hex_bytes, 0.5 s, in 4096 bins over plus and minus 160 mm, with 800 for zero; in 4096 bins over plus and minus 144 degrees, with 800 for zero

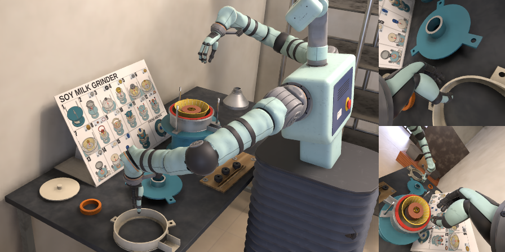R 100 592 1721, -12 99 -12, -66 -17 -73, 22, tips 13 22 104, 18 57 106, 3 56 105. L -126 942 1199, 10 91 -41, 20 -42 -88, 35, tips 13 -16 104, 17 -63 106, 3 -63 105. Base. Camera 978, 2 46 89, 100 -5 0

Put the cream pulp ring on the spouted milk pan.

800800800800800800B8F8008008008008008008008008007FC7D5865800800800A4B7FF7D47FE8008438007FF8327FF800800800
